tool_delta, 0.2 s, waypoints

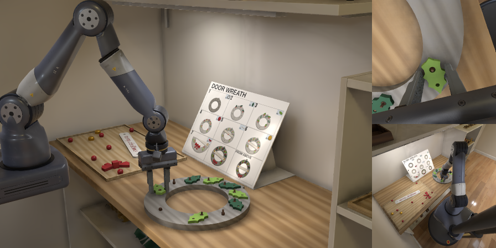R -100 622 1312, 0 100 0, -94 0 -34, 39. Base. Camera 1460, -1 30 95, 100 3 0

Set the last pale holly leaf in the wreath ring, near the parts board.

R500500506500500500490 B501500500
